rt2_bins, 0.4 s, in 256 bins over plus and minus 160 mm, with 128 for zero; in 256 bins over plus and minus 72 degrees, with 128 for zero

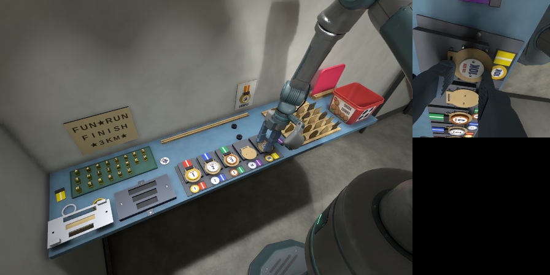R 467 -144 36, -1 31 -95, -94 32 11, 40. Base. Camera 195 440 733, 51 -46 -73, -67 -74 0

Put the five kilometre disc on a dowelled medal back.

0 126 129 138 128 128 128 142 128 128 128
